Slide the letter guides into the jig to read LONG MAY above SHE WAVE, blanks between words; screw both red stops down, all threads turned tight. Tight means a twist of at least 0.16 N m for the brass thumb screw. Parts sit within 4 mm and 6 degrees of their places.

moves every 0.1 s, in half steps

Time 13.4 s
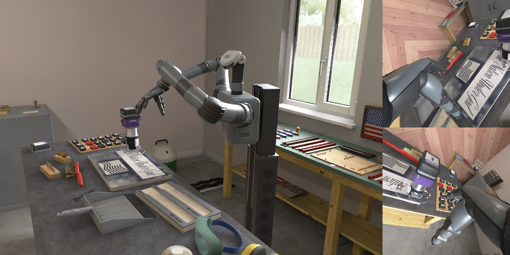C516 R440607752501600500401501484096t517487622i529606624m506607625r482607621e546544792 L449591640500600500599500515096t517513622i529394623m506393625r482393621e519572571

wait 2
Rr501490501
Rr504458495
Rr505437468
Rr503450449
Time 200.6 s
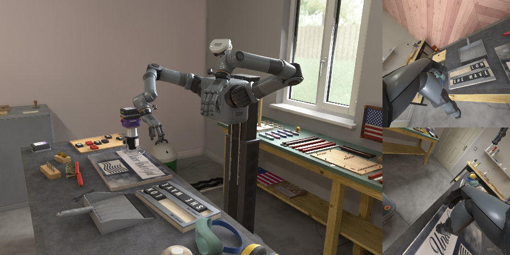C516 R452634669502600497568496427054t517511623i527582625m506582625r487540566e439554767 L520577596500600500554500584096t517513622i529394623m506393625r482393621e618544643

B530500517
B543501521
L487506491 B552501525
B559501528
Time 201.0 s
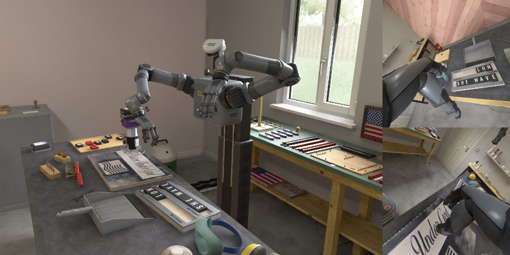C516 R446633656502600497572497431054t517511623i527582625m506582625r487540566e423554750 L518577587500600499549501587096t517513622i529394623m506393625r482393621e611543638

B561501528
B558501528
B552501526
B543501522
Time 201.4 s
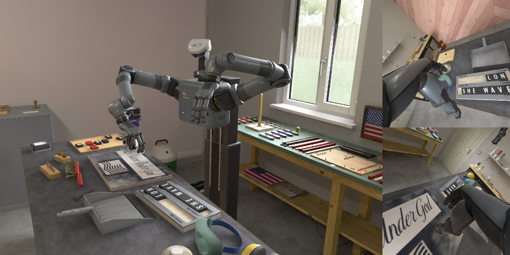C516 R430634629503600498578497437054t517511623i527582625m506582625r487540566e403554725 L508578567500600500541500591096t517513622i529394623m506393625r482393621e599544628

B531500515
B517500508
hold
hold
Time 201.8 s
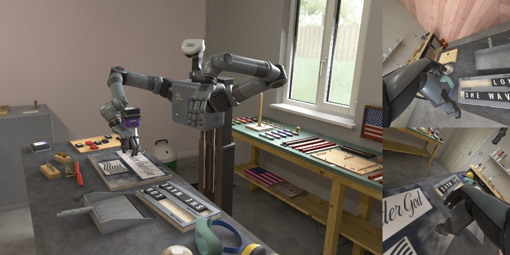C516 R426634620503600498580497440054t517511623i527582625m506582625r487540566e396554716 L505578560501600500538500592096t517513622i529394623m506393625r482393621e595544625

hold
hold
hold
hold
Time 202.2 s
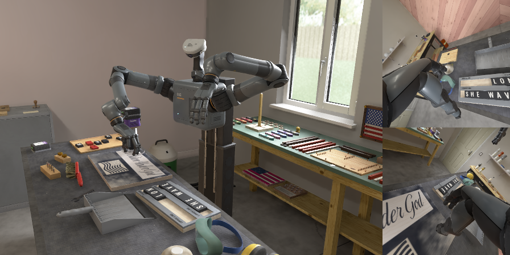C516 R427634621502600498580497440054t517511623i527582625m506582625r487540566e396554716 L507577561500600500538500593096t517513622i529394623m506393625r482393621e595543625

L497500501
hold
hold
hold
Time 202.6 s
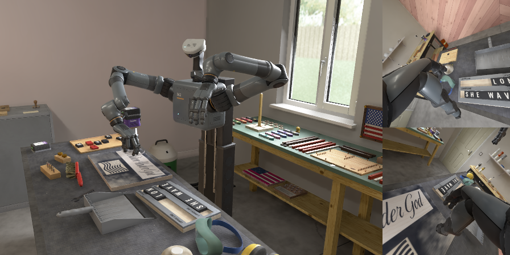C516 R427634621503600498580497440054t517511623i527582625m506582625r487540566e396554716 L506577561500600500538500592096t517513622i529394623m506393625r482393621e595544625

R496500502
R491498511
R475494534
R458488559500502500500
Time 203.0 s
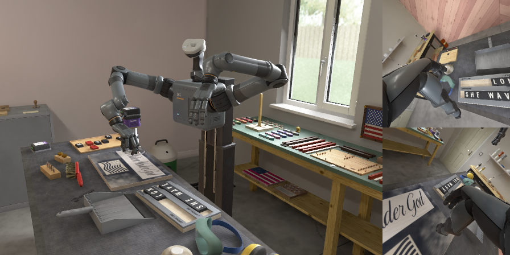C516 R424633624502600498580497440054t517511623i527582625m506582625r487540566e395554720 L506578561500600500538500592096t517513622i529394623m506393625r482393621e595544625

R440480583500506500500e492488584
R429474597500508500500e499484603
R422470602500512500500e508484611
R421470604503518499500e516490609
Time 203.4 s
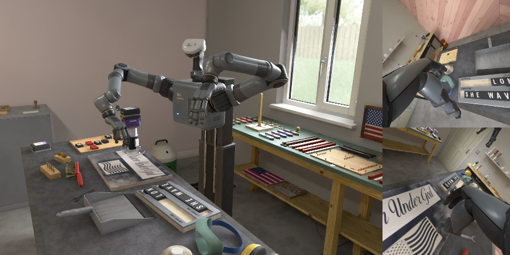C516 R409628643502600497576496435054t517511623i527582625m506582625r487540566e395551741 L506577561500600500538500592096t517513622i529394623m506393625r482393621e595543625

R422468602503524499500e525492608
R422468602503532499500e533496609
R420470603503540499500e543498608
R420472603503548499500e551504604
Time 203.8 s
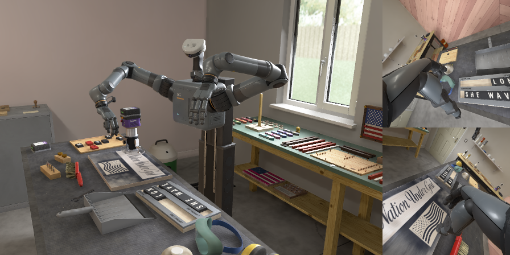C516 R395622662502600497562497422054t517511623i527582625m506582625r487540566e402551764 L506577561500600500538500592096t517513622i529394623m506393625r482393621e595544625

R421476604500558500500
R425482606500566500500
R426490607502574501500
R430494605502580501500
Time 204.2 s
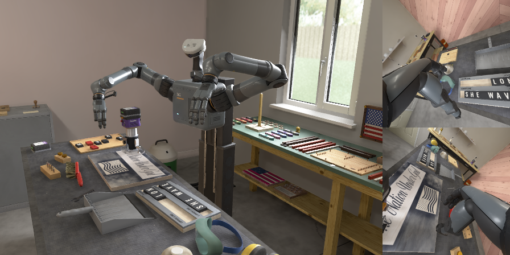C516 R376618687500600497514497401054t517511623i527582625m506582625r487540566e416554785 L506577561500600500538500592096t517513622i529394623m506393625r482393621e595544625

R436502607501584498500
R440508609500586500500e581516556
R444512609502588501500e577508544
R450516608502590501500e568498531
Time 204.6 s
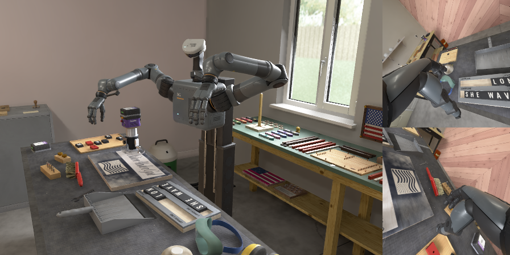C516 R363619710499600498453498412054t517511623i527582625m506582625r487540566e433557798 L506577561500600500538500592096t517513622i529394623m506393625r482393621e595544625

R455522612502592501500e560490521
R459526612502592501500e547488512
R466528612500592500500e538492508
R471530613500590500500e526498508
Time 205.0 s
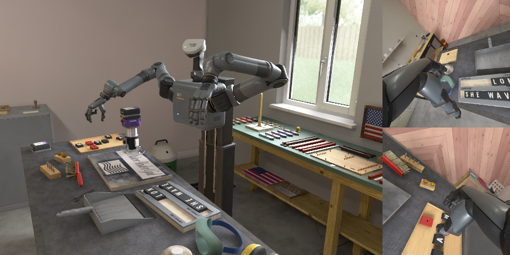C516 R354624734499600499408498461054t517511623i527582625m506582625r487540566e445555801 L506577561500600500538500592096t517513622i529394623m506393625r482393621e595544625

R477540617502592501500e514502504
R485552620502592501500e502502501
R494568621502590501500e489504498
R502580619503590499500e474504495
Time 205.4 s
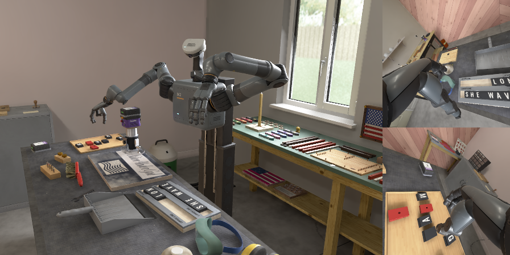C516 R351634760498600500404498527054t517511623i527582625m506582625r487540566e446555802 L506577561500600500538500592096t517513622i529394623m506393625r482393621e595543625

R513588614503586499500e463494487
R520586604503578499500e458490484
R523578585501562498500e458494484
R521564562500544500500e461494483
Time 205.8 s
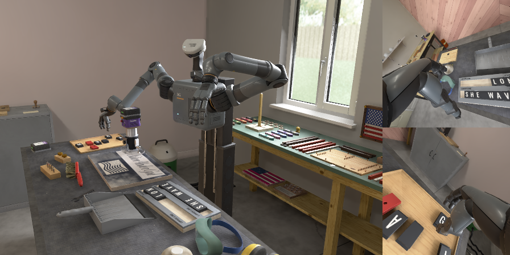C516 R354652782499600501434499575054t517511623i527582625m506582625r487540566e439554799 L506577561500600500538500592096t517513622i529394623m506393625r482393621e595543625

R513544535502524501500e469492485
R507528514503512499500e478500490
R502514504
R500504500500500500500
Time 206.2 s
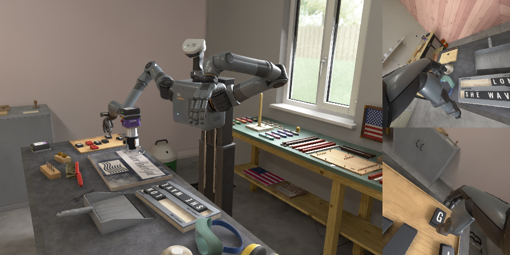C516 R356659787499600502443498582054t517511623i527582625m506582625r487540566e434554797 L506577561500600500538500592096t517513622i529394623m506393625r482393621e595543625

hold
hold
hold
hold
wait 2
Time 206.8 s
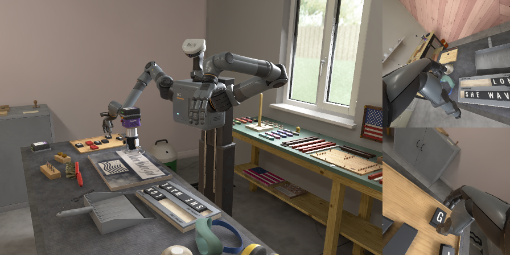C516 R356659787499600502443498582054t517511623i527582625m506582625r487540566e434554797 L506577561500600500538500592096t517513622i529394623m506393625r482393621e595543625

R501500498
hold
R501500498
hold
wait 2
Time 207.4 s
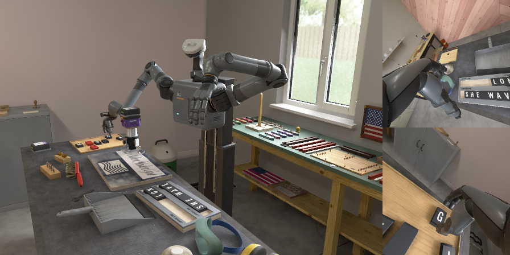C516 R356659786499600502443498582054t517511623i527582625m506582625r487540566e434554797 L506577561500600500538500592096t517513622i529394623m506393625r482393621e595543625

R500508500
R499514502498500499500
R497518501
R497520501
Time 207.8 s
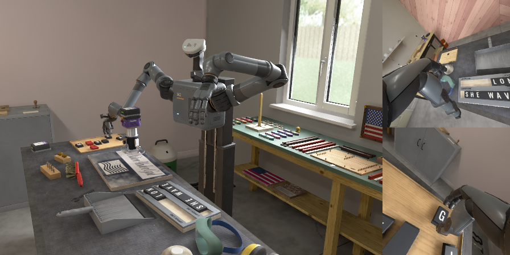C516 R356662787500600501443499582054t517511623i527582625m506582625r487540566e432554796 L506577561500600500538500592096t517513622i529394623m506393625r482393621e595543625

R500518500
R501516498e483494489
Re488496492
hold
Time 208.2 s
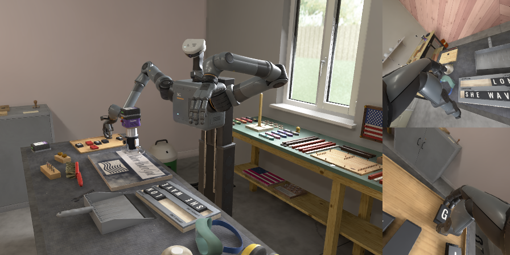C516 R356665786500600501443499582054t517511623i527582625m506582625r487540566e429554795 L506577561500600500538500592096t517513622i529394623m506393625r482393621e595544625

hold
hold
Rt500503500i500497500m500497500
Rt500505500i500495500m500494500
R500500500t500505500
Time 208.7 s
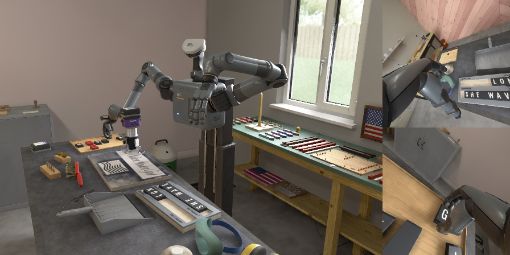C516 R356665786500600501443499582047t517515624i526578625m506578625r487540566e429554795 L506577561500600500538500592096t517513622i529394623m506393625r482393621e595543625

Rt500504500i500495500m500494500
Rt500499500i500495500m500495500
Rt500501500i500499500m500499499
Rt500507500i500499500m500498499r500500499
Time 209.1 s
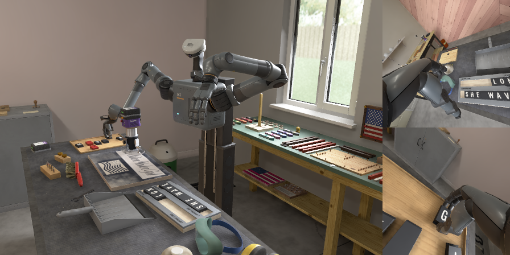C516 R356665787500600501443499582045t517514624i526576625m506575625r487540566e429554795 L506577561500600500538500592096t517513622i529394623m506393625r482393621e595543625

Rt501513498i500497499m500496498r500500497
R500498500t501515498i500495499m500494498
R500490500t501513498i500494499r500500497
R500474500t500513498i499492499m500492498r500500497
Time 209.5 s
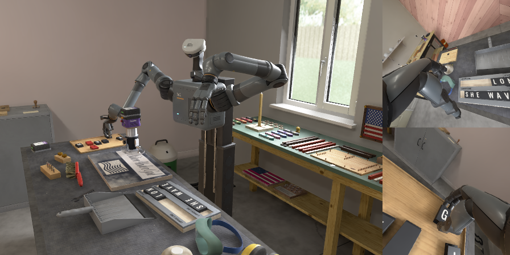C516 R356663786500600501443499582043t517517623i526576625m506576624r487540563e430554795 L506577561500600500538500592096t517513622i529394623m506393625r482393621e595543625

R498444496
R493418488r500500497
R478418464
R460430437t502514498i500493499r500501497
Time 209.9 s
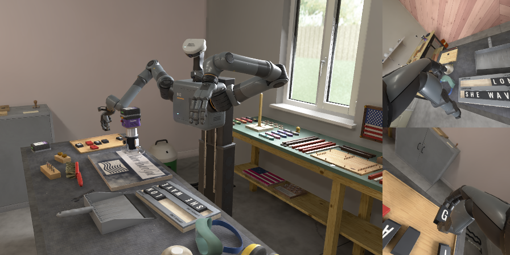C516 R353648781499600501443499582042t516517623i526575625m506575624r487541559e436551797 L507577561500600500538500592096t517513622i529394623m506393625r482393621e595543625

R441456408
R430476389
R432488375r500501499
R441490372
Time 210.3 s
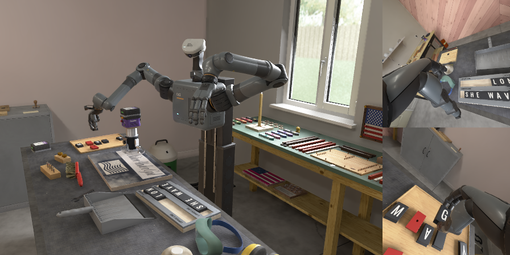C516 R339643757500600502443499582042t517516624i526575625m506575624r487542557e421555790 L506577561500600500538500592096t517513622i529394623m506393625r482393621e595543625

R454488371
R465484369497498501500
R479482366497496501500e439512429
R494480364498496499500
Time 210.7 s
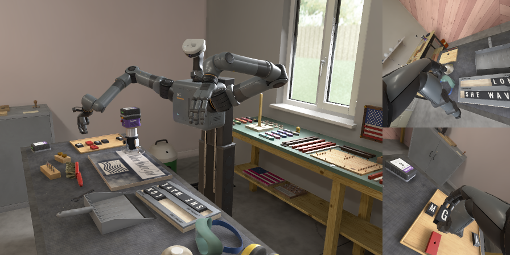C516 R333640732500600500442500581042t517516624i526575625m506575624r487542557e405559775 L506577561500600500538500593096t517513622i529394623m506393625r482393621e595544625

R515476366500494500500
R536476370498494499500
R555472378497494501500
R573472387498494499500e481490449
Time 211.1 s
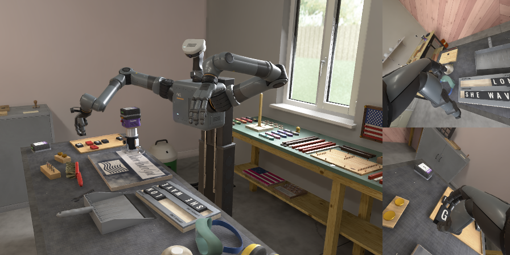C516 R342634702500600500438501579042t517516624i526575625m506575624r487542557e398560762 L506577561500600500538500592096t517513622i529394623m506393625r482393621e595544625

R585474393498492499500
R594476402498492499500
R600478408499492497500
R604480413499490497500e489490445
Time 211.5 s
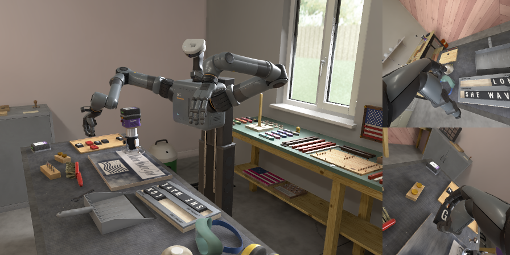C516 R360629683501600499434501575042t517516624i526575625m506575624r487542557e394558751 L506577561500600500538500592096t517513622i529394623m506393625r482393621e595544625

R607484415498488499500e492488437
R610484414498488499500
R610488414499486497500
R610494414498484496500e505476412
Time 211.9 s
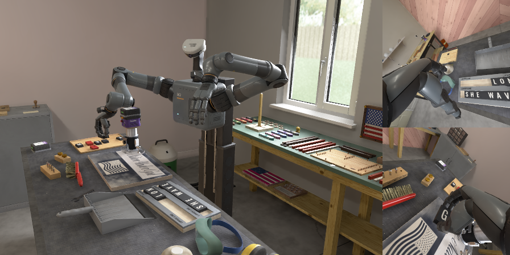C516 R386626663502600499427502568042t517516624i526575625m506575624r487542557e393557736 L506577561500600500538500592096t517513622i529394623m506393625r482393621e595544625

R608498411498480496500e519456400
R604500408499478497500e524468396
R602506404499474497500e529482395
R596512403498468499500e540482397
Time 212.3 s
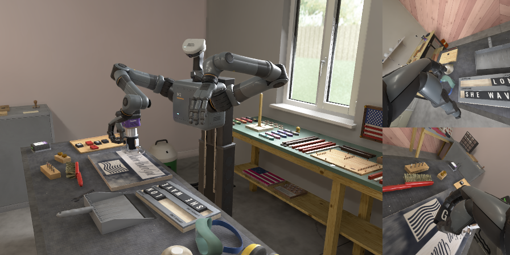C516 R408627643504600499416504554042t517516624i526575625m506575624r487542557e398550714 L506577561500600500538500592096t517513622i529394623m506393625r482393621e595543625

R589516398498462499500e544492402
R587520395497456498500e544512409
R582524391498448496500e544522416
R578528391499440497500e545526425
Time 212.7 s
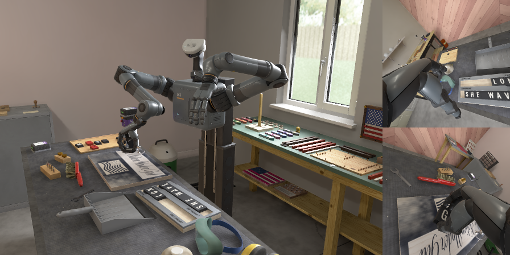C516 R427632620505600500402505522042t517516624i526575625m506575624r487542557e408551693 L506577561500600500538500592096t517513622i529394623m506393625r482393621e595543625

R573536387498432499500e542540434
R569548390497426498500
R564562396498422496500
R559576405498422499500
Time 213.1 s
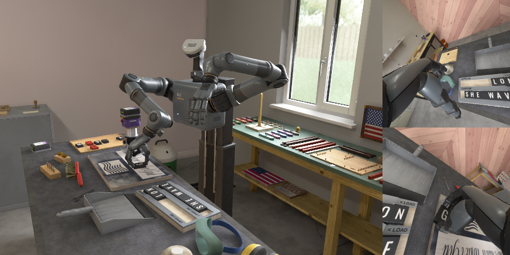C516 R440641600506600503403507475042t517516624i526575625m506575624r487542557e417561680 L506577561500600500538500592096t517513622i529394623m506393625r482393621e595544625

R547580426498434499500
R533574447498448499500e523546477
R517554471496468499500e513528487
R505534489496486499500
